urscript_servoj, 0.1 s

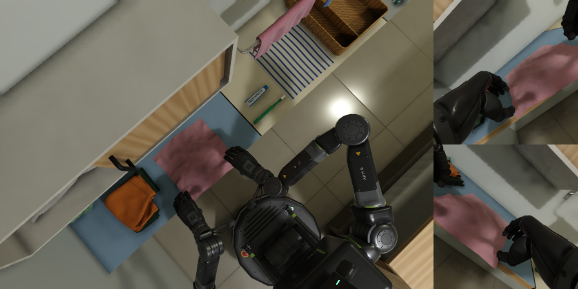R joints 110 32 -119 126 19 -73 109, 518 -67 57, 39 6 -92, 91 12 40, 37, tips 15 21 125, 21 73 125, 4 73 126, -13 74 122, -27 75 109. L joints 32 30 -27 129 10 -79 34, 519 158 54, 39 -5 -92, -91 12 -39, 37, tips 15 -21 124, 21 -73 126, 4 -73 126, -13 -74 122, -27 -76 109. Torso joints 186. Base. Camera 508 28 1179, 9 -8 -99, -67 -74 0
servoj([1.9167, 0.5643, -2.0788, 2.1918, 0.3356, -1.2807, 1.9093]) # right
rq_move(156) # right
set_thumb([0.015, 0.021, 0.125]) # right
set_index([0.021, 0.073, 0.125]) # right
set_middle([0.004, 0.073, 0.126]) # right
set_ring([-0.013, 0.074, 0.122]) # right
set_little([-0.027, 0.075, 0.109]) # right
servoj([0.5559, 0.5204, -0.4672, 2.2584, 0.1680, -1.3855, 0.5936]) # left
rq_move(155) # left
set_thumb([0.015, -0.021, 0.124]) # left
set_index([0.021, -0.073, 0.126]) # left
set_middle([0.004, -0.073, 0.126]) # left
set_ring([-0.013, -0.074, 0.122]) # left
set_little([-0.027, -0.076, 0.109]) # left
set_torso([0.186])
set_base([0.000, 0.000, 0.0000])

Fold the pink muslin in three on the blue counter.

servoj([1.8395, 0.5541, -2.1287, 2.2649, 0.1064, -1.4304, 1.9975]) # right
rq_move(147) # right
set_thumb([0.015, 0.019, 0.125]) # right
set_index([0.021, 0.074, 0.125]) # right
set_middle([0.004, 0.075, 0.126]) # right
set_ring([-0.013, 0.075, 0.122]) # right
set_little([-0.027, 0.078, 0.109]) # right
servoj([0.4046, 0.5475, -0.4652, 2.3298, 0.0132, -1.2273, 0.6412]) # left
rq_move(146) # left
set_thumb([0.015, -0.019, 0.124]) # left
set_index([0.021, -0.075, 0.126]) # left
set_middle([0.004, -0.075, 0.126]) # left
set_ring([-0.013, -0.076, 0.122]) # left
set_little([-0.027, -0.078, 0.109]) # left
set_base([0.000, 0.000, -0.0002])
